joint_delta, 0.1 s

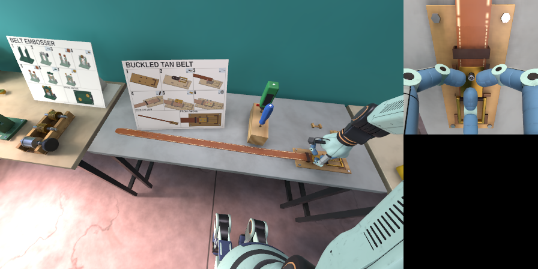R joints 29 21 110 8 40 -5, 377 -218 22, 0 0 -100, 87 -50 -1, 16, tips 0 -16 132, 13 8 132, -14 8 132. Torso joints 171. Base. Head 9 57. Camera 48 220 607, 53 8 -84, 15 -99 0

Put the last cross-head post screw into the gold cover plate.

R505493480497524500501t500500500i500500500m500499500
